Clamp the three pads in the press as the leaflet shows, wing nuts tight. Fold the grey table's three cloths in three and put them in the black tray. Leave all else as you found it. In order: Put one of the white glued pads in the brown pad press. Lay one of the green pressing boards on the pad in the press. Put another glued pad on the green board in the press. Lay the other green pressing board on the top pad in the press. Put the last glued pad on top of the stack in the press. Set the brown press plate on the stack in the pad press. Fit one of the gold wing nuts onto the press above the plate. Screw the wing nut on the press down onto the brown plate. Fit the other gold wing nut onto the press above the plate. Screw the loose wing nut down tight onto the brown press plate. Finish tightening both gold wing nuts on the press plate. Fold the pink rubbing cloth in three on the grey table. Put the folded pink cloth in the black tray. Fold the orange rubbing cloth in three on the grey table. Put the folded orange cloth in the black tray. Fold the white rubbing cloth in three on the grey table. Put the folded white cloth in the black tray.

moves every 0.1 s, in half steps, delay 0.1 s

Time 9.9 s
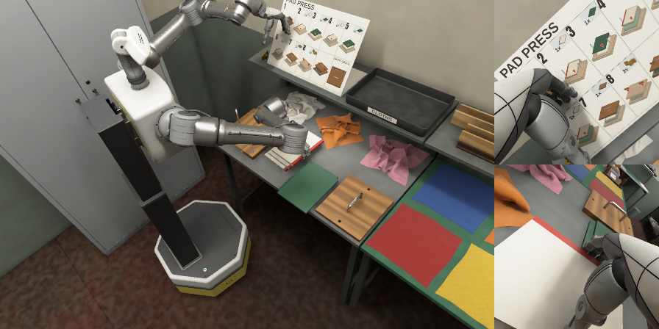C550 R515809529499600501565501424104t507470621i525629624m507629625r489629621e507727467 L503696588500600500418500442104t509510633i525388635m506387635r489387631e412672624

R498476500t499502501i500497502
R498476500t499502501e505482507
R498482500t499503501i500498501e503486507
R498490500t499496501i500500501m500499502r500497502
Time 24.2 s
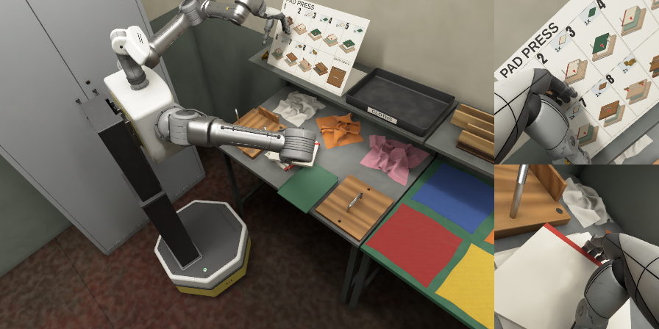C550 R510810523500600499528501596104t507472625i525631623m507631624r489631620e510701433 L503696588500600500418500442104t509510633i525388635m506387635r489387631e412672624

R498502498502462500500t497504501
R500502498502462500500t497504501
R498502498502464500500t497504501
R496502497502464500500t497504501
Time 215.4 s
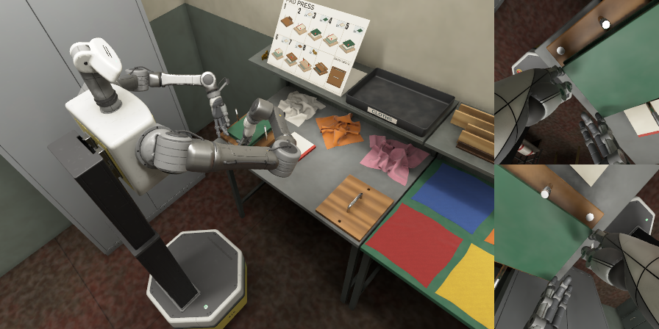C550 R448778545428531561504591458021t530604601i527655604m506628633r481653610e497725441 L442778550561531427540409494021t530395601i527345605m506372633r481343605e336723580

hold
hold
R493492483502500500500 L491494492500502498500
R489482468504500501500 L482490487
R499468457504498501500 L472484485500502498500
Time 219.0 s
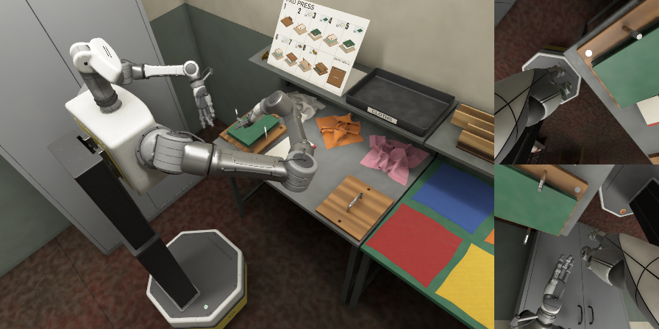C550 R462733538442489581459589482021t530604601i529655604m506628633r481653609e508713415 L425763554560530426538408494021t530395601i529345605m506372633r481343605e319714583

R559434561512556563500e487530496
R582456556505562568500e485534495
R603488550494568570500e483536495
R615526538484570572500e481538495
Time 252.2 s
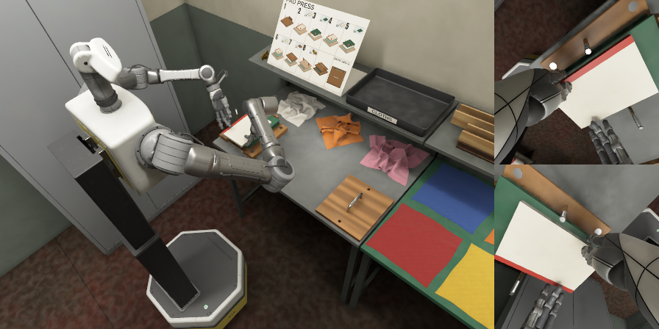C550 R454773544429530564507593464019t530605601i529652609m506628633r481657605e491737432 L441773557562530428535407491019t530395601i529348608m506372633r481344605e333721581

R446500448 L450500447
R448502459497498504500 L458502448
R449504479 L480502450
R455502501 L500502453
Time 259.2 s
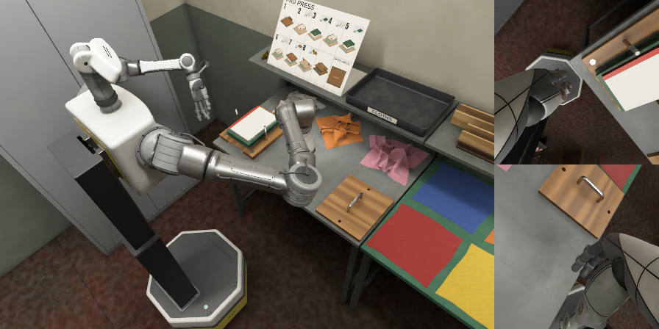C550 R517769484456584533551553433066t511507634i525588636m506589636r489589631e509706396 L421758562560530426538408494020t530395601i529348608m506372633r481344605e315710584

R579522440484498477500t501517499i499489499m500494499
R581522441484496475500t500501500i500501500m500501500
R581522439484496475500t500502499i500503500m500502500
R579520438484498475500t499495500i500507500
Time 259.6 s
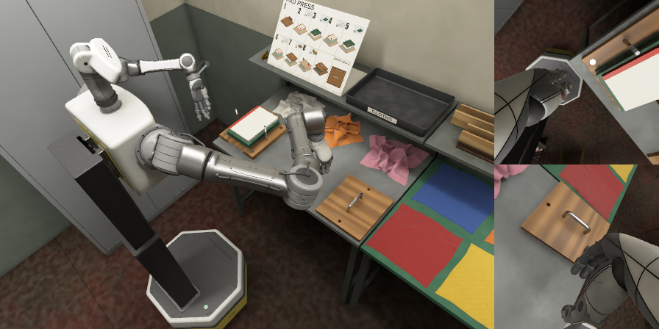C550 R535774471470593522561536429053t513516634i525584635m506586635r489589631e509704393 L421758562560530426539408494020t530395601i529347608m506372633r481344605e315710584

R577522438486498475500m500501500e499496492
R577524440486496477500e500498498
R577522442486496477500e500500500
R572522445486498477500
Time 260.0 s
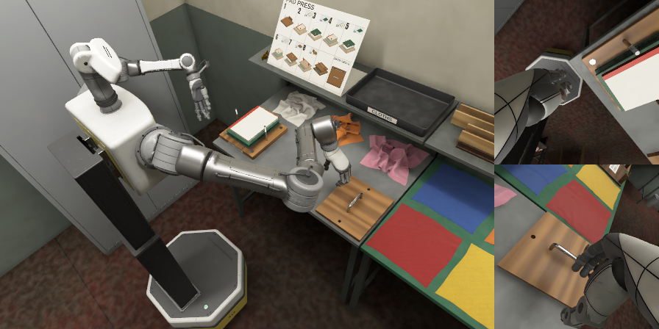C550 R550779460482598512566521428059t512513634i525589635m506588635r489589631e509703391 L421758562560530426538408494020t530395601i529347608m506372633r481344605e315710584

R565522450487498480500
R556528459489498482500
R546532465492498485500
R530536477496498489500
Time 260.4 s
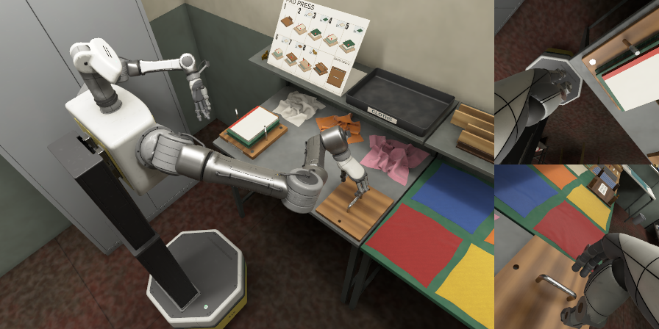C550 R567785448496600502569504428060t512513634i525589635m506588635r489589631e508705392 L421758562560530426539408494020t530395601i529347608m506372633r481344605e315710584

R512538490
R500532498
hold
R496504499
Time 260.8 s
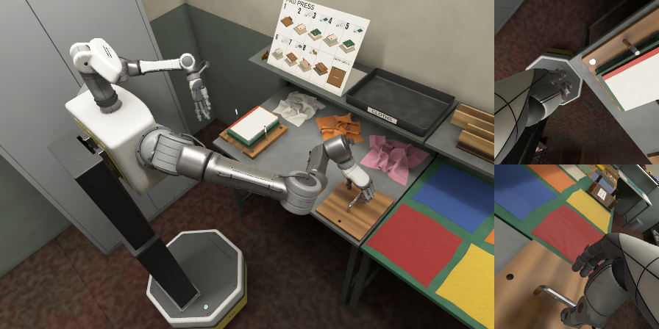C550 R570791446499600500570501428060t512513634i525589635m506588635r489589631e507709393 L421758562560530426539408494020t530395601i529347608m506372633r481344605e315710584

hold
hold
hold
R498498500498500500500
R498498502
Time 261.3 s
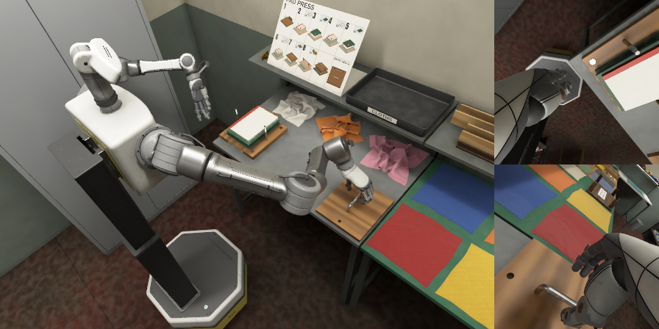C550 R570792446500600500570501428060t512513634i525589635m506588635r489589631e507709393 L421758562560530426539408494020t530395601i529347608m506372633r481344605e315710584

hold
hold
hold
R498508498t501504500i500496500m500497500r500497500
R498520500t501507500i500493500m500493500r500493500
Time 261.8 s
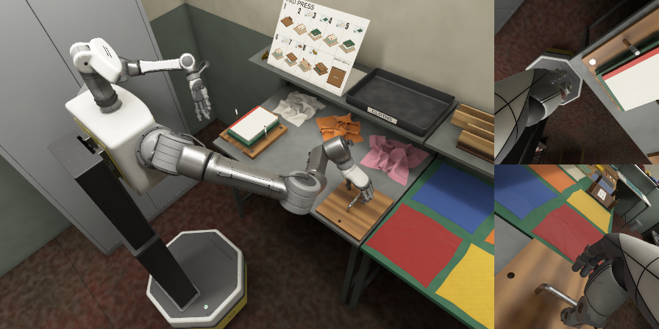C550 R570792446500600500570500428059t512513634i525589635m506588635r489589631e507710394 L421758562560530426539408494020t530395601i529347608m506372633r481344605e315710584

R496526499t502510500i500490500m500490500r500490500
R496526499t500502500i500497500m500497500r500494500e498512514
R498524500t500508499i500496500m500499500r500495500
R498520500t500499500i500499500m500499500r500499500
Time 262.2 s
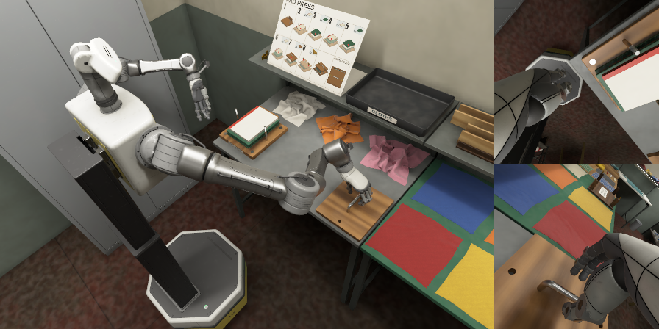C550 R570798446500600500570500428044t514520634i525580635m506581635r489580631e507712396 L421758562560530426539408494020t530395601i529347608m506372633r481344605e315710584

R498518498t500503500i500496500m500495500r500497500
R498516498t500502500i500497500
R498512500t501509499i500496500m500499500
R498510500t502521495i499489498m500496499
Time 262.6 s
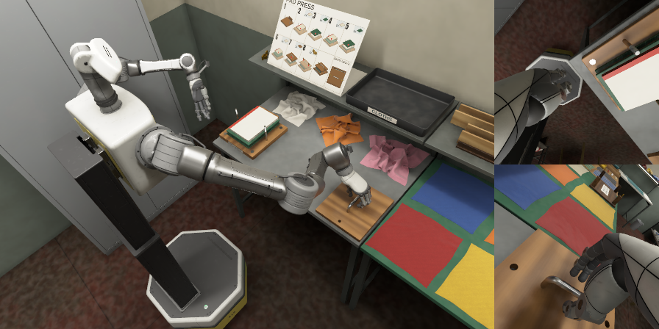C550 R570802446500600500570500428036t514524634i525577635m506577635r489577631e506715397 L421758562560530426539408494020t530395601i529347608m506372633r481344605e315710584

Rt500500501i500499500m500499500
R498500500
Rt498489502i501506501
hold
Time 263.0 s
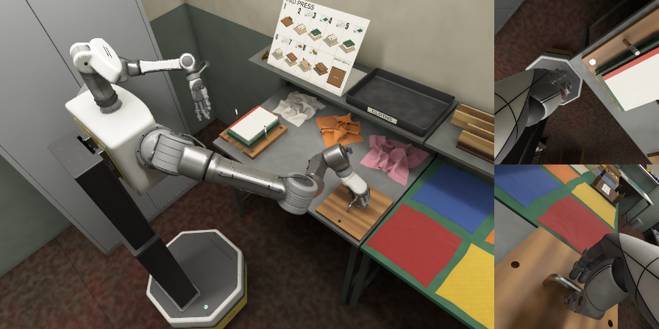C550 R570803446500600500570500428031t515528634i524574635m506575635r489577631e506715397 L421758562560530426539408494020t530395601i529347608m506372633r481344605e315710584

Rt500503500i500499500m500499500r500498500
Rt501505500i500496500m500496500r500495500
hold
Rt501505500i500496500m500495500r500495500
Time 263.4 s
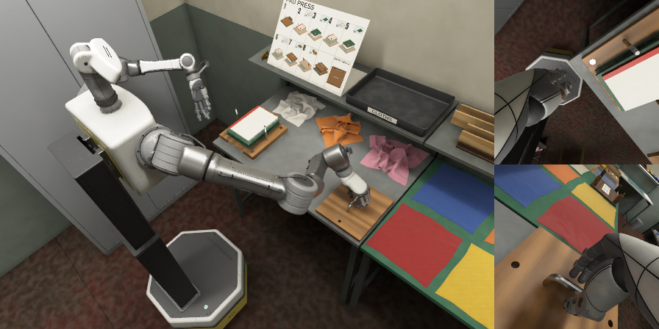C550 R570803446500600500570500428028t515529634i525573635m506573635r489573631e506715397 L421758562560530426539408494020t530395601i529347608m506372633r481344605e315710584

Ri500496500m500496500r500495500
Rt501503500i500496500m500496500r500495500
Rt501504500i500496500m500495500r500495500
Ri500496500m500495500r500495500
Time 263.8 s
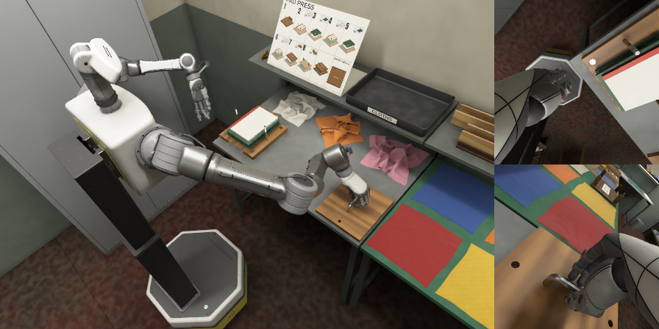C550 R570803446500600500570500428019t516533634i525569635m506569635r489568631e506715397 L421758562560530426539408494020t530395601i529347608m506372633r481344605e315710584

Rt501504500i500496500m500495500r500495500
Rt501504500i500496500m500495500r500495500
Ri500496500m500495500r500495500
Rt500499500i500496500m501500500r499500500
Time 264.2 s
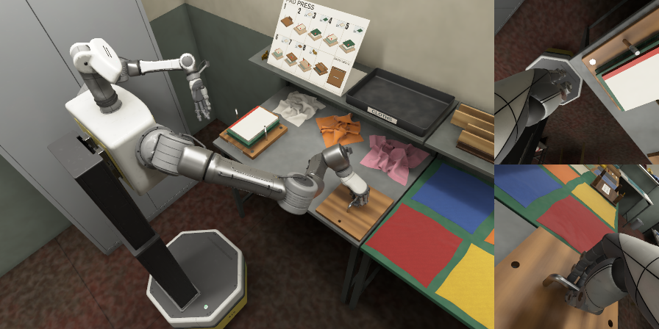C550 R570803446500600500570500428010t516537635i525563635m506563636r489562632e506715397 L421758562560530426539408494020t530395601i529347607m506372633r481344605e315710584

Ri500495500
Rt501508498i499497499m500497499r500497499
Rt502521493i498491496m499493497r500496498
Rt504532487i497485493m499489496r500495498
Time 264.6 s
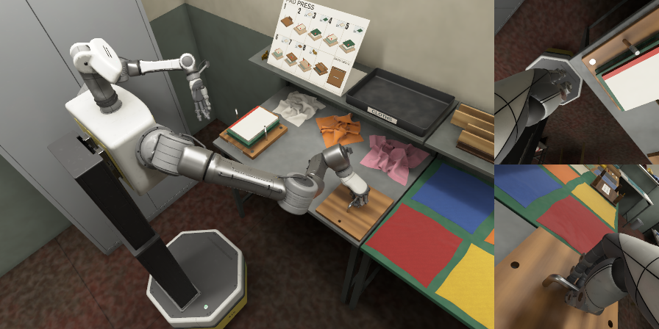C550 R570803446500600500570500428008t516537634i525561636m507562636r489562632e506715397 L421758562560530426539408494020t530395601i529347607m506372633r481344605e315710584

Rt504533485i497482492m499489495r500494498
Rt504532485
Rt503532485
Rt503532485m500489495
Rt503532485r500493497
Rt503532485
Rt503532485
Rt503532485r501494498
Rt502532485
Rt502532485
R498494498t502532485
Rt502532485
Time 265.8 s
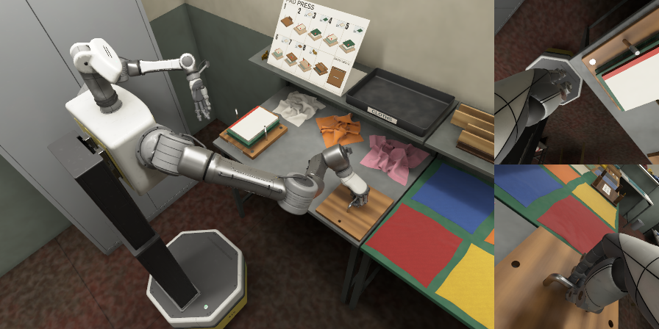C550 R570803446500600500570500429005t517539634i523561635m507561636r489562632e506715397 L421758562560530426539408494020t530395601i529347607m506372633r481344605e315710584

Rt502532485
Rt502532485
Rt502532485i499483492
R498490500t502532485m499489494
R498484500t502532485i498484493
R498478500t502532485i496485493
R498474500t502532485
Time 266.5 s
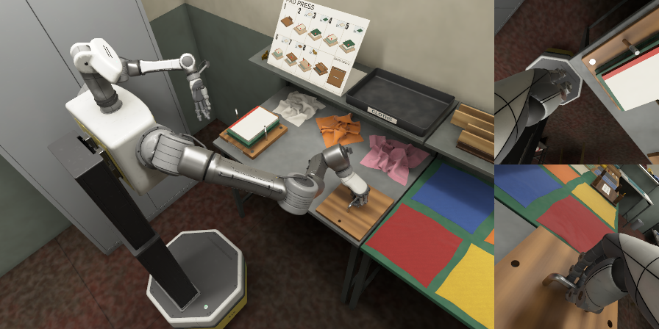C550 R570802446500600500570500428005t517539634i526560635m507561635r489562632e506714396 L421758562560530426539408494020t530395601i529347607m506372633r481344605e315710584

R496470499t502532485
R496462501t501531485i496484493
R498460500t501531485r500494498
R498464500t501531485
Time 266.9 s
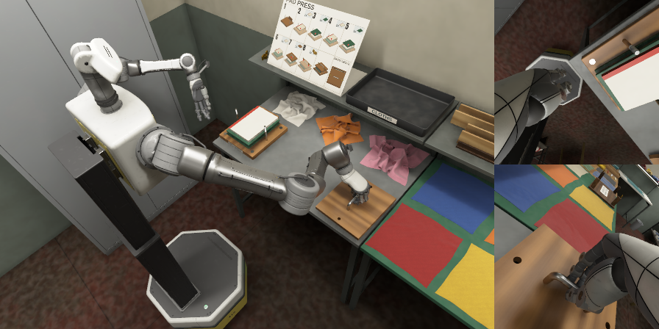C550 R570797446500600500570500428005t517540634i525561635m506561635r489561632e507712394 L421758562560530426539408494020t530395601i529347607m506372633r481344605e315710584

R496470499t501531486i498482493
R496472499t501530486i498482492
R498476500t501530486
Rt501531486e505492507
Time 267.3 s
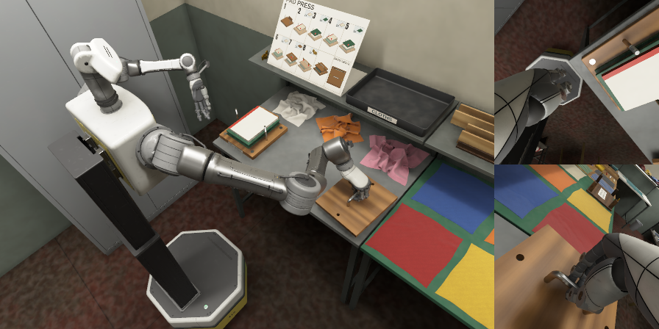C550 R570792446500600500570500428005t517540634i525561635m506561635r489560632e507709393 L421758562560530426539408494020t530395601i529347607m506372633r481344605e315710584

Rt501531486r500494498
Rt501531486
Rt500531486
Rt500531486
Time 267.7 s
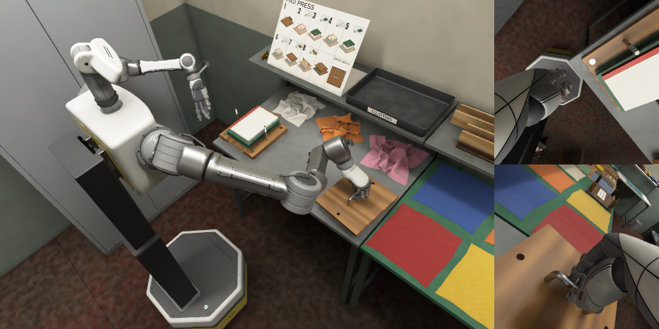C550 R570792446500600500570500428005t517540634i524562635m506561635r489559632e508709393 L421758562560530426539408494020t530395601i529347607m506372633r481344605e315710584

R496490499t500531486
R496482501500496500500t500531486
R493472503500492502500t500531486
R493460507497488504500t500531486
